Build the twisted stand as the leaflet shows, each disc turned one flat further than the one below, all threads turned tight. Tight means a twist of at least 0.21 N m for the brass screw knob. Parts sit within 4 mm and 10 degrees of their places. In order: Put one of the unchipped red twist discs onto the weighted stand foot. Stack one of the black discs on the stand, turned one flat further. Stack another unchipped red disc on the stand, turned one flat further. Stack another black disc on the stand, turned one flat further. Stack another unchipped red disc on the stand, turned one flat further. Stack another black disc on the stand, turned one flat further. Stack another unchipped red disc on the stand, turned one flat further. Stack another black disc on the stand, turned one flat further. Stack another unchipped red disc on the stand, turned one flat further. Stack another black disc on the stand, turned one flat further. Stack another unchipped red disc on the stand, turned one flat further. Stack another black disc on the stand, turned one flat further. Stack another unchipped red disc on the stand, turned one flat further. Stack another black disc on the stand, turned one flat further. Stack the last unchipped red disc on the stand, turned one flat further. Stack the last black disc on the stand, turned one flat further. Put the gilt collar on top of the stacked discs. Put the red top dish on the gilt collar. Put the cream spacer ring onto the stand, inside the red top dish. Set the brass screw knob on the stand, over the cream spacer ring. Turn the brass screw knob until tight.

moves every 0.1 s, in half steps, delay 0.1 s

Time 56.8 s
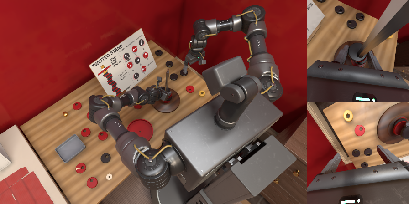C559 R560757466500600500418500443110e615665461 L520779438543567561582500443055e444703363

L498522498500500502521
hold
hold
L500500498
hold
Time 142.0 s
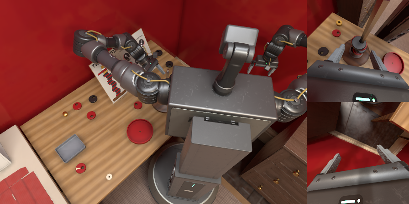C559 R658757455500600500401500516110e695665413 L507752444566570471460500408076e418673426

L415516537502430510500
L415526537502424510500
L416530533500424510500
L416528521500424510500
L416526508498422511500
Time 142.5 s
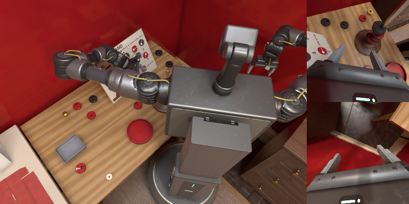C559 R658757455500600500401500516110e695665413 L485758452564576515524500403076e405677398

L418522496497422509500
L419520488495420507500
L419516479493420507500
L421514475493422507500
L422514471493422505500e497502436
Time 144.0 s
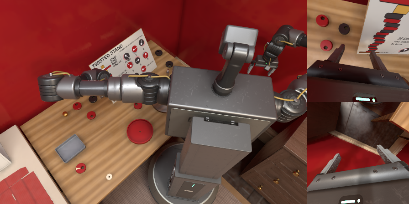C559 R658757455500600500401500516110e695665413 L426770426467588534571499571076e401673375

L423520442493422495500e503508516
L420524439495422495500
L422532434495424495500
L431538443497432496500
L443544451497442496500
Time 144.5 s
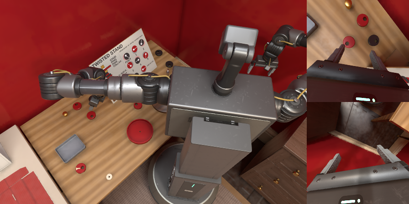C559 R658757455500600500401500516110e695665413 L407777411458591506512499599076e401673375

L462544466497458496500
L479538481500474498500
L490528492500488500500
L497518496500496500500
L502508500
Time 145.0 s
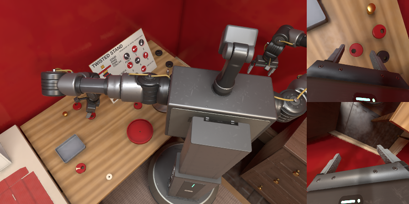C559 R658757455500600500401500516110e695665413 L401785406459591496489500599076e401675379

hold
L500500500
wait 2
L500508500500498500500
L498520500
L498536498500496500500
L498546498500496500500
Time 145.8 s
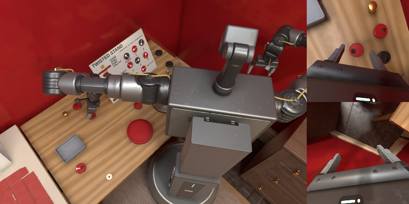C559 R658757455500600500401500516110e695665413 L401789406459591495488500599076e401676382

L500548500
L500542500
L502530500
L502518500
L500508500
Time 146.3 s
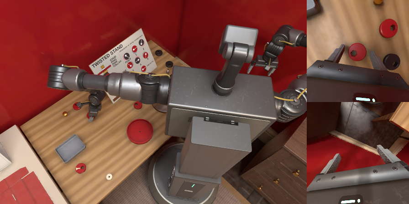C559 R658757455500600500401500516110e695665413 L401799406460591495487500599076e403681390

hold
L500500500
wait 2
L500500500500498500460
L500500500500498500460
L500500500500500500460
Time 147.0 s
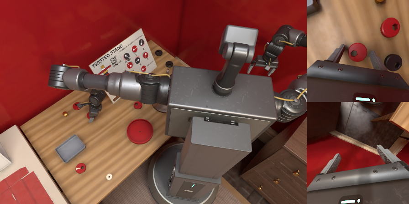C559 R658757455500600500401500516110e695665413 L400800406460591494486500599074e403681390

L500498500500500500460
L500498500500500500460
L500500500500500500490
L504496499500500500490
L508486501500500500490
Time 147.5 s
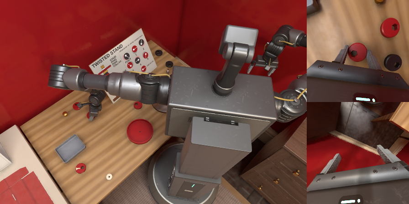C559 R658757455500600500401500516110e695665413 L401799406460591494486500599054e403681390

L517472503500498500500
L529458503500494500500
L554452509500488500500
L582450514500480500500
L601456519500474500500
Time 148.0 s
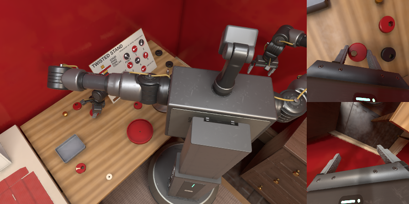C559 R658757455500600500401500516110e695665413 L412789408461592492478499598054e403680391

L612462523498470500500
L618468526498472498500e547528622
L622468528498474498500e560510638
L619464528498476498500e577488643
L617460531498478498500e587466641
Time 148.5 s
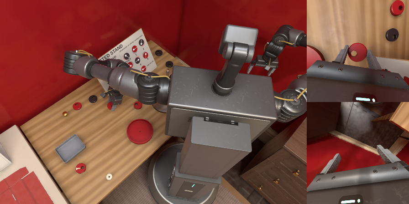C559 R658757455500600500401500516110e695665413 L441780414466592483456500590054e416684421

L611452534497480496500e599446627
L606444537497482496500e593438606
L596434538498484498500e585426583
L584424540498486498500e577414560
L573414544500486500500e566410539
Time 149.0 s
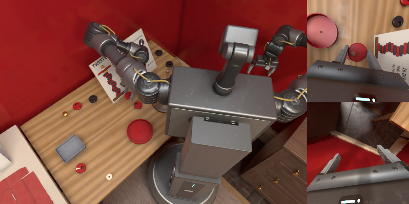C559 R658757455500600500401500516110e695665413 L466765424470593477443502582054e438667446

L561404546498488500500e548408518
L554398543498490500500e543392505
L548392542498492502500e546388496
L549394536499492504500e543402493
L554394533499492504500e549410490
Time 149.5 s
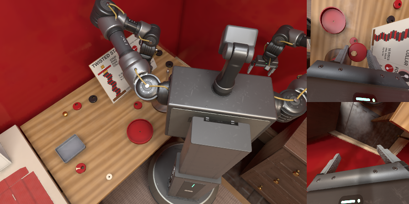C559 R658757455500600500401500516110e695665413 L480739435471592474436501577054e450641448

L565404523498494502500e563404487
L577416511500496502500e575412489
L591430498500496502500e583432496
L602444489e584452502
L601458483498496500500e582468506
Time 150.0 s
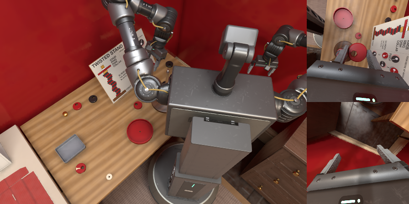C559 R658757455500600500401500516110e695665413 L501719437469591474433499574054e469622446

L592474480e574480507
L570492484e557494511
L539506489500498498500e532504509
L515514495
L504516499
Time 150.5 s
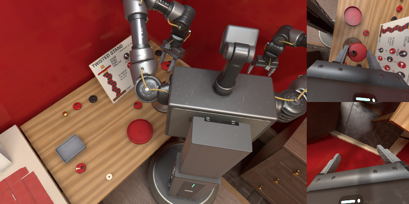C559 R659757455500600500401500516110e695665413 L516717434470591473432500573054e481620448

L500512500
hold
hold
hold
hold
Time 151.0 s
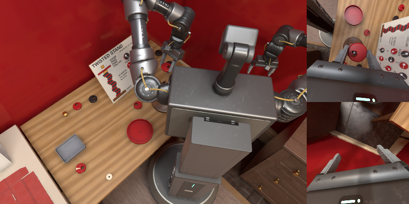C559 R658757455500600500401500516110e695665413 L516718434470591473432500573054e482621449

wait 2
L500502500
L500506500
L500510500
L498512500
L498512500500502500500
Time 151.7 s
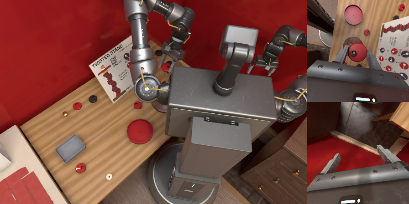C559 R658757455500600500401500516110e695665413 L516720434470592473432500573054e482623450

L500512498
L500512498
L500512500
L500512500
L500512500
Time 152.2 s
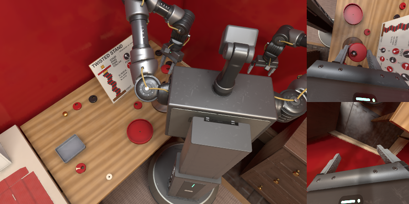C559 R658757455500600500401500516110e695665413 L515723434470591473432500574054e483625451

L500512500
L500508500
L500506500
L500504500
L500506498
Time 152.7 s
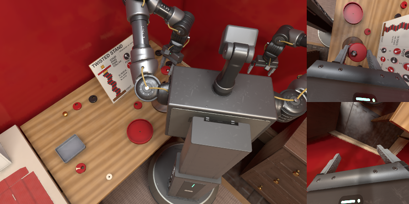C559 R658757455500600500401500516110e695665413 L515725434470591473432500574054e483627453

L500506500
L500506500
L500508500
L500512500
L500510500
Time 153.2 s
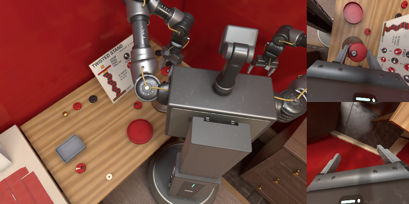C559 R658757455500600500401500516110e695665413 L515727434470591473432500574054e484628454

hold
hold
hold
L500510500500500500509
L500522500
L500538500498500502500
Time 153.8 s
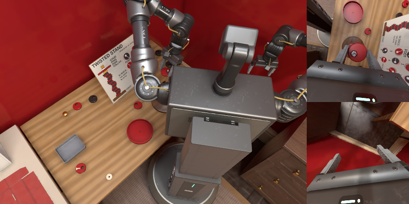C559 R658757455500600500401500516110e695665413 L515729434470591473433500574054e484631455

L500546500497500505500
L500538500490500510500
L500524500485500517500e549526514
L500520500483500521500e561524512
L500528500483500521500
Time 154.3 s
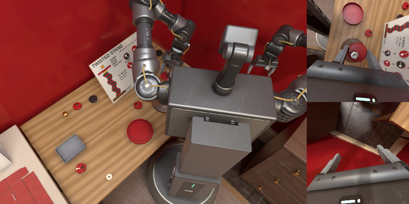C559 R658757455500600500401500516110e695665413 L515738434462586465432500574055e495639459

L500542500483500519500
L500556502483500519500
L500556502485500517500
L500552500486500515500
L500542500490500512500
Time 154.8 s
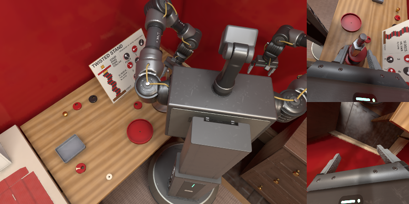C559 R658757455500600500401500516110e695665413 L515750434449572453432500573055e509655463

L500536500493502509500
L500526502
L500518500500500500521
hold
hold
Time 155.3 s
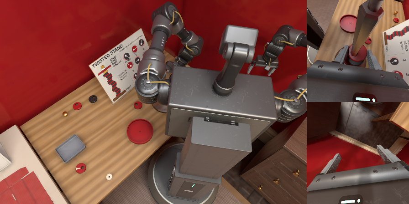C559 R658757455500600500401500516110e695665413 L516757434445567450432500574055e514662463

hold
hold
hold
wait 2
L505492507
L513484514
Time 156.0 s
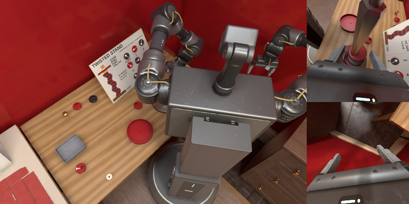C559 R658757455500600500401500516110e695665413 L516757434445567450432500574076e514661463

L523474527500506500500
L529470540502516498500e552464481
L530472566505532495500
L527480585507546491500
L521494598506560489500
